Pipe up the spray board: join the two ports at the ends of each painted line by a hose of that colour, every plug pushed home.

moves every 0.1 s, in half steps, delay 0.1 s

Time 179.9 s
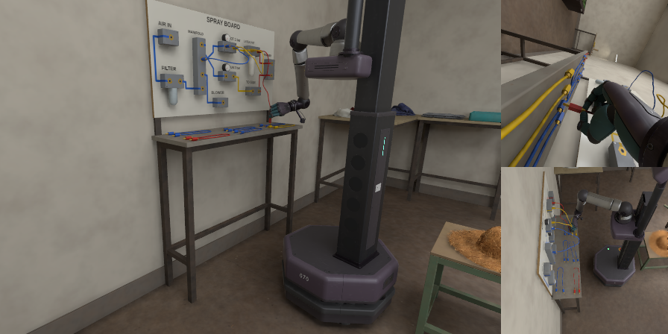C515 R528538683411540521473490404000t518536606i519553607m507544567r490540560l479540554e564438667

R500474500
Rm500500497l500501498
Rm500501498r499501499
hold
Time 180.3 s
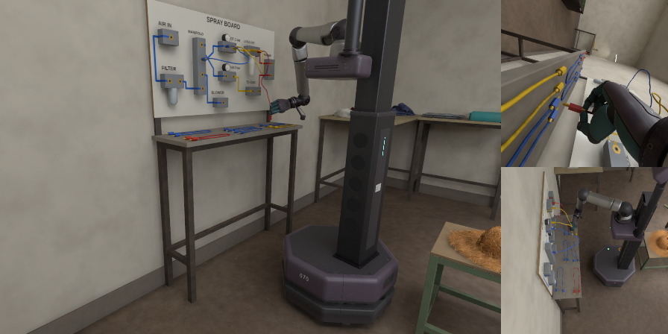C515 R528535683411541521472490404000t518536606i519553607m507544564r491541557l479541552e563434667

hold
R502488499507496502500r500501499l500501499
R504476501513492502500
R506462504525484504500
R509450508534478505500
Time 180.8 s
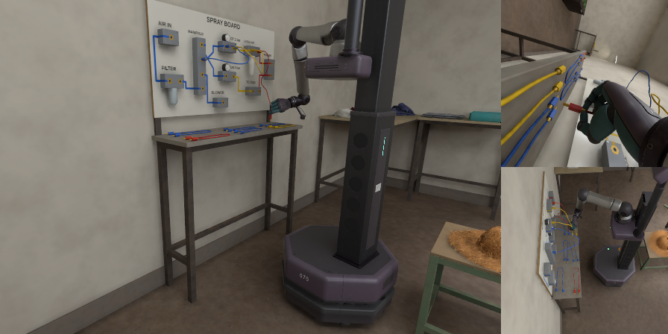C515 R528534683411540521473491404000t518536606i519553607m507545563r490542556l478541551e563432666

R512440511538472506500
R515434514540470505500e485446482
R519430519542470507500e487446481
R520430521542470507500
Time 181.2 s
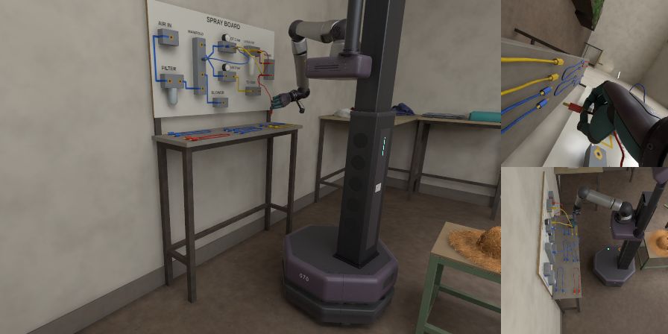C515 R529525684407533516487510401000t518536606i519553607m507545563r490542556l478542551e562425664

R521430524542470507500
R522430526542470507500
R522430526542470507500
R524432528542472507500
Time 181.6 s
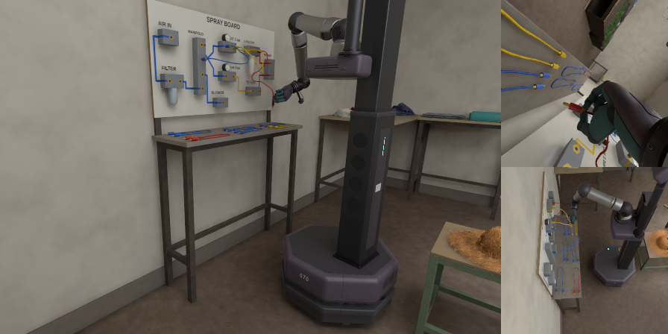C515 R532514688404527507502532405000t518536606i519553607m507545563r490542556l478542551e561416661

R524432528542472507500e499454479
R525434529542472507500
R523434530542470507500
R523434530542470507500
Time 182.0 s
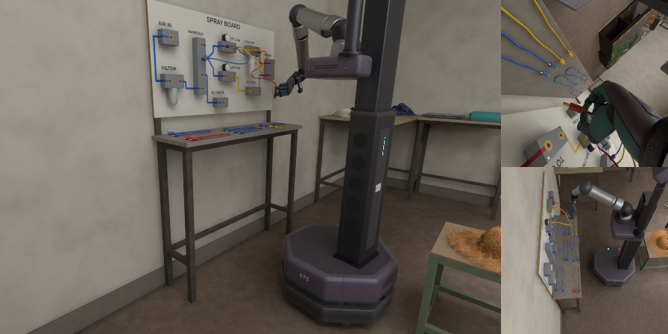C515 R536503692403523498514553416000t518536606i519553607m507545563r490542556l478542551e561409658

R524434532542470507500
R524434532542470507500
R522434535542470507500
R524434534542472505500
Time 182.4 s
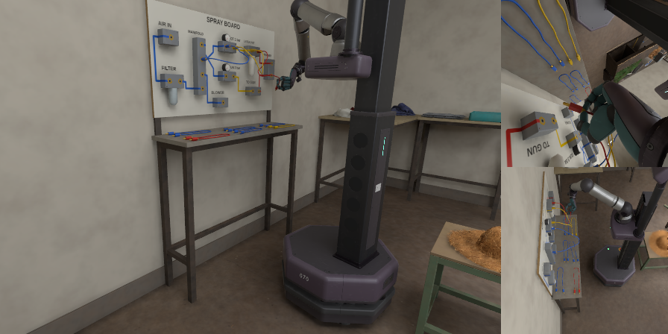C515 R539493697403521487524571434000t518536606i519553607m507545563r490542556l478542551e562402656

R523436536542472507500e507468483
R521436537542472507500
R521436537542470507500
R519436538542470507500
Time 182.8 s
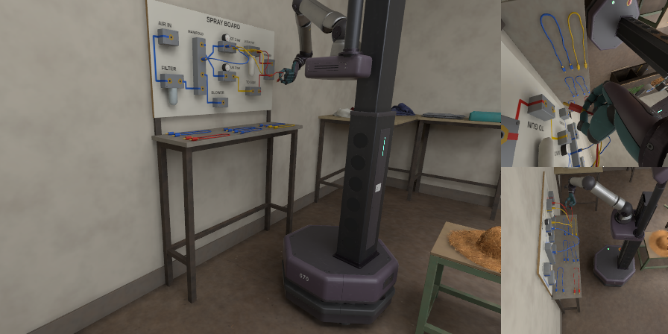C515 R543483702405522477530585456000t518536606i519553607m507545563r490542556l478542551e564397653

R520438540542470507500
R516436541542472507500
R515438544542472507500
R511440545542472507500
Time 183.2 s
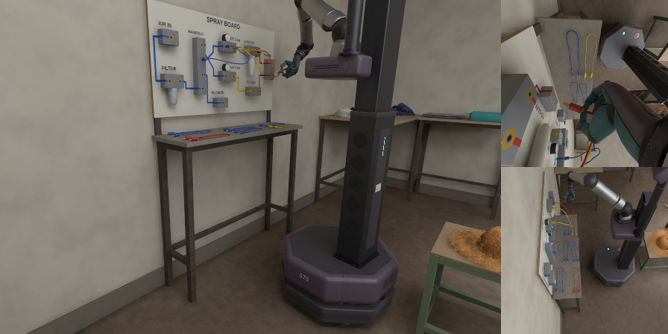C515 R546474708409525467532593482000t518536606i519553607m507545563r490542556l478542551e566392651

R507448544542472505500
R500454542540472505500
R491466537534478505500
R486478528527482504500
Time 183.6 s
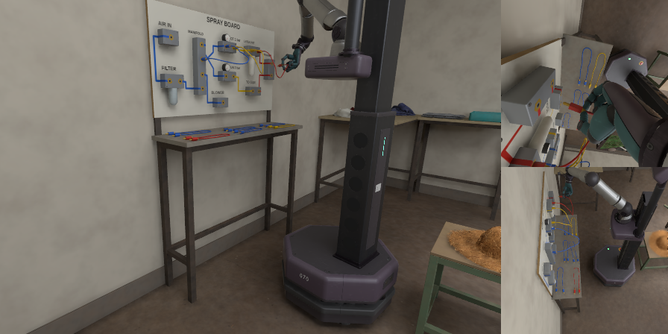C515 R547465715414531460530595508000t518536606i519553607m507545563r490542556l478542551e569389650

R489488517
R494494508509494501500
hold
hold
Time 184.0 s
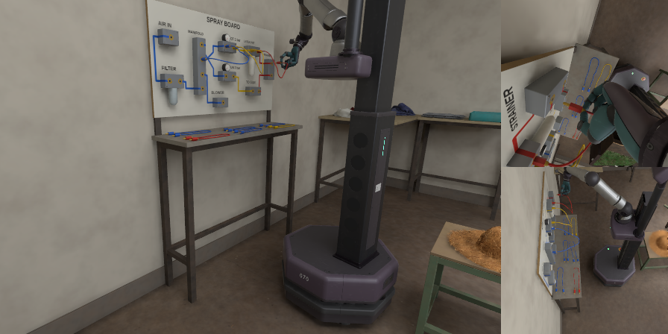C515 R545463719416534457527594521000t518536606i519553607m507545563r490542556l478542551e569389650

hold
R491502505500494500500
R481504513499488498500
R478504516499486498500
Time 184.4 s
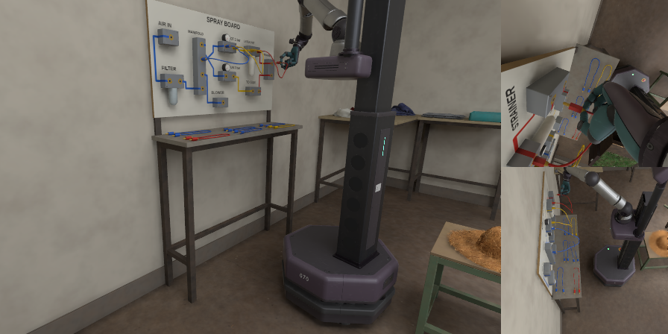C515 R545463720417534456527594522000t518536606i519553607m507545563r490542556l478542551e569390650

R482502515
R487500511e494522513
R488498508
R489498506
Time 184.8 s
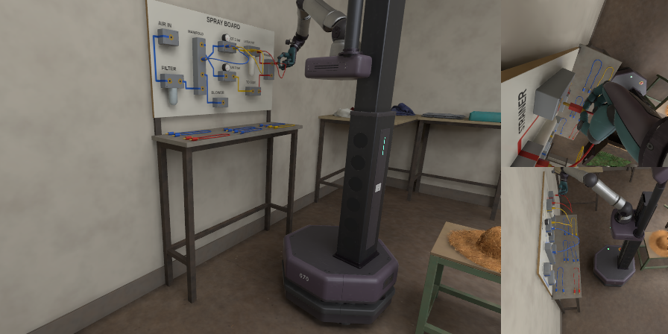C515 R542464722420535451526594523000t518536606i519553607m507545563r490542556l478542551e569394653

R489498506
R492498507
R492498507
hold
